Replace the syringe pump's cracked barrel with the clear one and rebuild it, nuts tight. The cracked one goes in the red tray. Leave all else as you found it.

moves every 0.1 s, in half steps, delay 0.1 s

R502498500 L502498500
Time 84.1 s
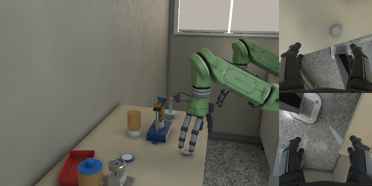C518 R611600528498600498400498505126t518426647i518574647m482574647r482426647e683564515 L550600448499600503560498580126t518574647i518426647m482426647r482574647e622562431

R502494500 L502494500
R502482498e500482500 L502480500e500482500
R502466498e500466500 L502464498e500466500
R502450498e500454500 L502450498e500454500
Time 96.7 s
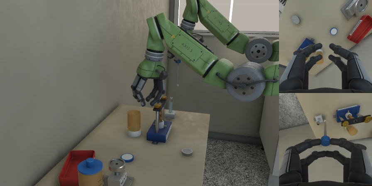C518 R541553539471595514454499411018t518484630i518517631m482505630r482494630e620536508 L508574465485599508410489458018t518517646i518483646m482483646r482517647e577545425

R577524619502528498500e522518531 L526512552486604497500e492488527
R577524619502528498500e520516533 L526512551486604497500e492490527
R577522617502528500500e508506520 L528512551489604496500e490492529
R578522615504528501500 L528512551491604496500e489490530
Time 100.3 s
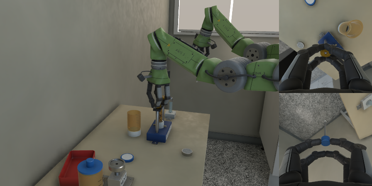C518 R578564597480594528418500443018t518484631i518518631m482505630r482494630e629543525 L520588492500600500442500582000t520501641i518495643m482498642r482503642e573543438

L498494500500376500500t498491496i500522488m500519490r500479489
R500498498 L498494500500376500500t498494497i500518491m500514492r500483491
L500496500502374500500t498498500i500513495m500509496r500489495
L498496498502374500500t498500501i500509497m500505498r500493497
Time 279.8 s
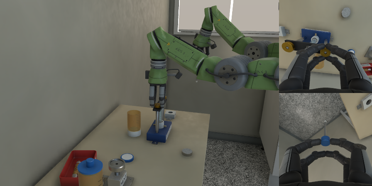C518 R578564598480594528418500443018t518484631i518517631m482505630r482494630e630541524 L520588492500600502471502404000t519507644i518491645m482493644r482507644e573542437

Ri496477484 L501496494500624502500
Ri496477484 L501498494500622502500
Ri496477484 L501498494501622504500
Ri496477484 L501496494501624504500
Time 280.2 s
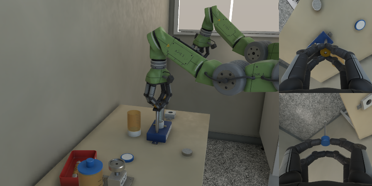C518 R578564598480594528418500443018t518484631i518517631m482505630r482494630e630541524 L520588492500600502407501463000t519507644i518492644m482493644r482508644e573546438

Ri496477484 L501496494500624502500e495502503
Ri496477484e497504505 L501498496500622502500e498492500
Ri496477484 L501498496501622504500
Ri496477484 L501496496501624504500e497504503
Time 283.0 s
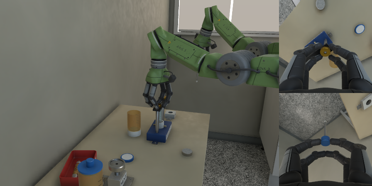C518 R578564598480594528418500443018t518484631i518517631m482505630r482494630e629542524 L520587492500600502424501436017t518516647i518483647m482484647r482517647e574538436

Ri496477484 L501498496500384498500
Ri496477484 L501500496500384498500
Ri496477484 L500498498501384496500e498490502
Ri496477484 L502498498501382496500e497498503
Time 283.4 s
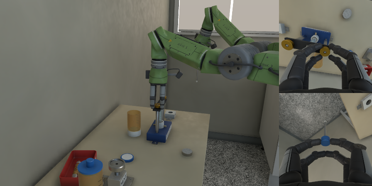C518 R578564598480594528418500443018t518484631i518517631m482505630r482494630e629542524 L520587491500600502498502400017t518516647i518483647m482484647r482517647e575534436

Ri496477484 L500498498500382498500e497502503
Ri496477484 L501498496500384498500
Ri496477484e498498502 L503500497500384498500e498502502
Ri496477484 L503500497500384498500
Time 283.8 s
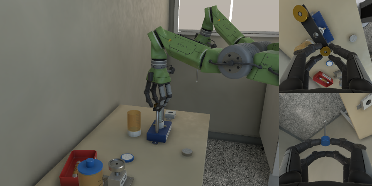C518 R578564598480594528418500443018t518484631i518517631m482505630r482494630e629542524 L520587492500600502574501432017t518516647i518483647m482484647r482517647e574533436

Ri496477484 L500498498500384498500
Ri496477484 L500496498501382496500
Ri496477484 L500498498500382498500
Ri496477484 L501500496500384498500
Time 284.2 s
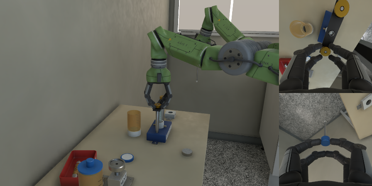C518 R578564598480594528418500443018t518484631i518517631m482505630r482494630e629542524 L520587492500600502599499511017t518516647i518483647m482484647r482517647e574530436

Ri495477484 L503502497500392498500t500497500i500503500m500503500r500497500
Ri495477484 L503502497500430498500t500494500i500505500m500505500r500495500
Ri495477484 Li500505500m500505500r500495500
Ri495477484 L500498498t500498499i500502499m500503499r500498499
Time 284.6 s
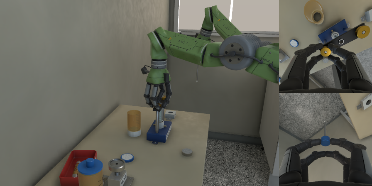C518 R578564598480594528418500443018t518484631i518517631m482505630r482494630e629542524 L520588492500600502574498567011t518513647i518486647m482487647r482514647e575526435

Ri495477484 L500498498500510500500t500495497i500507497m500507497r500493497
Ri495477484 L501498496502550502500t500495497
Ri495477484 L501498496502594502500t500494498i500508497m500507497r500493497
Ri495477484 L501498496500618502500t500494498i500508497m500507497r500493497
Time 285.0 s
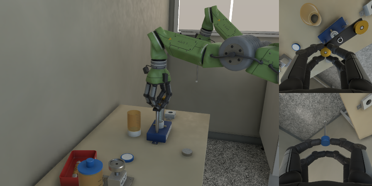C518 R578564598480594528418500443018t518484631i518517631m482505630r482494630e629542524 L520588492500600502588499548005t519510646i518489645m482491645r482510645e575527435

Ri495477484 L501498496499622504500t500494497i500510495m500508496r500492496
Ri495477484 L503498497501622504500t499493497i500511495m500509496r500490496
Ri495477484 L503498497502622502500t499490495i500515493m500513493r500486494
Ri495477484 L501496496500622502500t499489495i500517492m500515492r500485493
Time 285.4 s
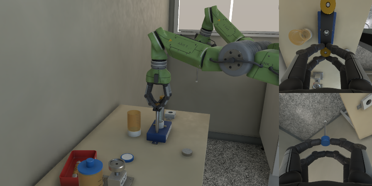C518 R578564598480594528418500443018t518484631i518517631m482505630r482494630e629542524 L520588492500600502593501463001t519508645i518491645m482493645r482508644e575531435

Ri495477484 L501496496500622502500m500515493
Ri495477484 L503496497500622502500i500516493
Ri495477484 L503496497502622502500
Ri495477484 L503496497501622504500
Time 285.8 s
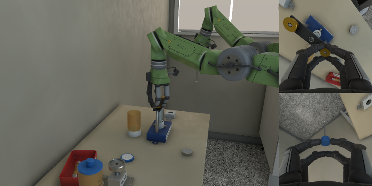C518 R578564598480594528418500443018t518484631i518517631m482505630r482494630e629542524 L520588492500600502530502404000t519507645i518491645m482493644r482507644e574535436

Ri495477484 L503496497499622504500
Ri495477484 L503496497499622504500
Ri495477484 L503496497500622502500
Ri495477484 L503496497500622502500t499492496i500515493m500513493r500487494
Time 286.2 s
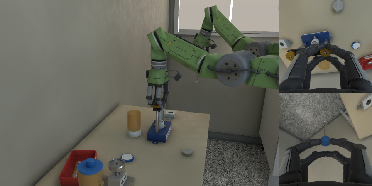C518 R578564598480594528418500443018t518484631i518517631m482505630r482494630e629542524 L520588492500600502454502411000t519507644i518491645m482493645r482507644e574539436

Ri495477484 L503496495499622504500
Ri495477484 L501496494501622504500
Ri495477484 L501496494502622502500t499493497i500513494m500512494r500488495
Ri495477484 L501496494500622502500
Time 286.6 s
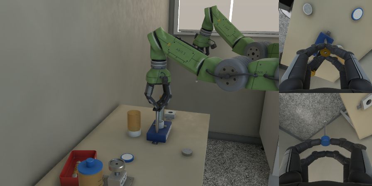C518 R578564598480594528418500443018t518484631i518517631m482505630r482494630e629542524 L520588492500600502400500490000t519507645i518492645m482494645r482507645e573543437

Ri495477484 L501496494499622504500
Ri495477484 L501496494501622504500t499493497i500511495m500510495r500489495
Ri495477484 L501496496502614502500t499494498i500510496m500509496r500491496
Ri495477484 L499496496500574500500t499495498i500509496m500507497r500492496
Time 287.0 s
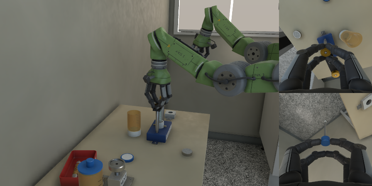C518 R578564598480594528418500443018t518484631i518517631m482505630r482494630e629542524 L520588492500600502429498571000t519507645i518491645m482494644r482508645e573547437

Ri495477484 L499496496500528500500t499497499i500508497m500505498r500493497
Ri495477484 Lt499499499i500505498m500502499r500496498
Ri495477484 Lt499501500i500503499m500499500r500497499
Ri495477484 L499498496i500503499r500498499
Ri495477484 Lt499503501i500501500m500496501r500500499
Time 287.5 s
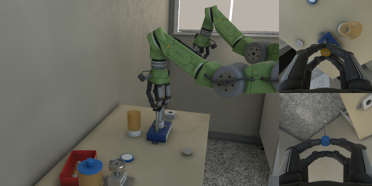C518 R578564598480594528418500443018t518484631i518517631m482505630r482494630e629542524 L520588492500600502447498584001t520507645i518490646m482495645r482510646e572548438

Ri495477484 Lt499507501i500496500m500491501r500505500
Ri495477484 Lt499510501i500493501m500488502r500508501
Ri495477484 Lt499510501i500493501m500489502r500508501
Ri495477484 Lm500491501r500506501
Ri495477484 Lt500502500m500497500r500502500
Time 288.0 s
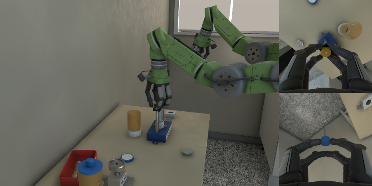C518 R578564598480594528418500443018t518484631i518517631m482505630r482494630e629542524 L520588492500600502446498584018t519517646i518483647m482483646r482517646e572548438

Ri495477484 Li500499500
Ri495477484 Lm500501500
Ri495477484
Ri495477484
Ri495477484 L502496498t500503500i500496500m500497500r500504500
Ri495477484 L500482498t500509500i500491500m500491500r500509500
Ri495477484 L499468494t500509500i500491500m500491500r500509500e498476502
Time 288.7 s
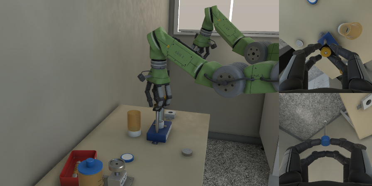C518 R578564598480594528418500443018t518484631i518517631m482505630r482494630e629542524 L520588492500600502446498584021t519519646i518481647m482481647r482519646e572548438

Ri495477484 L496458483502494502500i500493500m500493500
R501496494i495477484 L489458467503486505500
R494494482500496500500i495477484 L474468437504476509500
R481488465500488500500i495477484 L460474410506464511500
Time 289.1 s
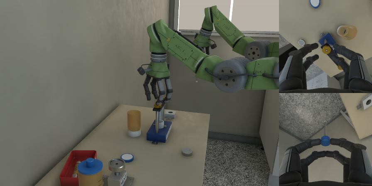C518 R578564598480594528418500443018t518484631i518517631m482505630r482494630e630541524 L519580489498600503442497582039t519528646i518473647m482473647r482527646e573543436

R463480435498478498500i495477484 L450478389507456514500
R448472409498470498500i495477484 L445476382509452514500
R435468392498466498500i495477484 L446478386511454515500
R430468387496462499500i495477484 L452480398512458513500
